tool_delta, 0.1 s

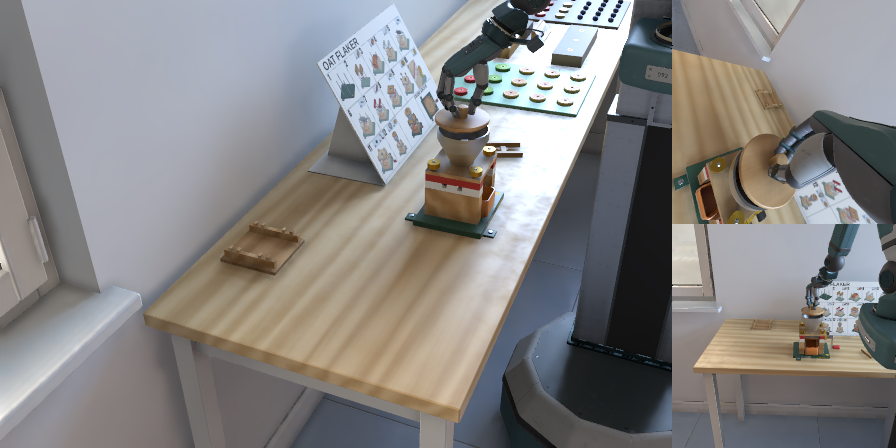R 212 619 1335, 0 100 0, -100 0 -6, 13, tips 15 32 124, 21 61 125, 4 60 125. Base. Camera 849, -3 54 84, 100 5 0

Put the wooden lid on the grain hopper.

R498497507503508513487t501516495i499490497m501493498 B500500500
